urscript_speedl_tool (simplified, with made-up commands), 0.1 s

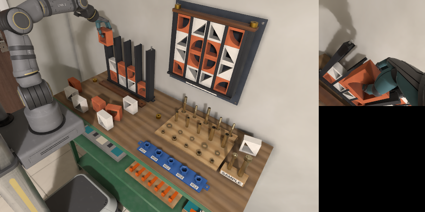R -278 427 1137, 11 99 4, 66 -10 74, 19, tips 13 22 104, 18 58 105, 3 48 105. Base. Camera 1599, 3 63 78, 100 -4 0

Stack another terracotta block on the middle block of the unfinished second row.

speedl(in_tool([-0.017, 0.199, -0.007, 0.00, 0.00, 0.00]), a=5)
rq_move(242)
set_thumb([0.000, 0.000, 0.000])
set_index([0.000, 0.000, 0.000])
set_middle([0.000, 0.000, 0.000])
set_base([0.000, 0.000, 0.00])
